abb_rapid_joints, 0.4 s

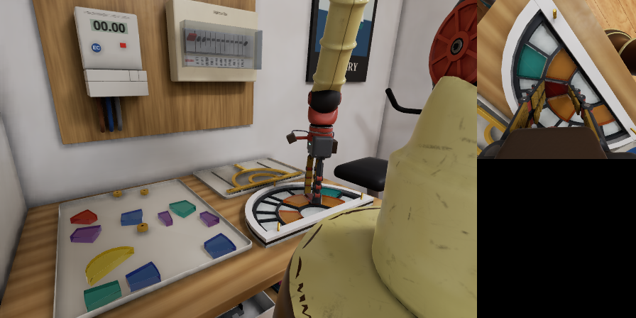R joints 56 21 39 91 1 28 91, 326 -442 41, 1 0 -100, -53 85 0, 52. Torso joints 292. Base. Camera 92 251 361, 57 -76 -30, -80 -60 0
MoveAbsJ [56.5,21.2,39.3,91.4,0.8,27.7,90.8], vmax, fine, tool0;
g_MoveTo 52.3;
Set_torso [292.3];
Set_base [0.0,0.0,0.0];

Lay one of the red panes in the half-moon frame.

MoveAbsJ [56.5,21.4,39.3,91.3,0.7,27.6,90.8], vmax, fine, tool0;
g_MoveTo 67.3;
